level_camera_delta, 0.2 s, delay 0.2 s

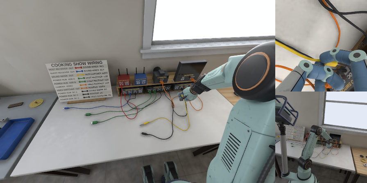R 351 544 463, -2 94 35, -4 -35 94, 14, tips 0 28 100, 8 1 131, -8 1 131. Base. Head -8 45. Camera 596, 0 71 71, 100 0 0

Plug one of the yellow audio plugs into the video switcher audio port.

R505522563504490499486t500500500i490498494m511499493 B500500500 E500500
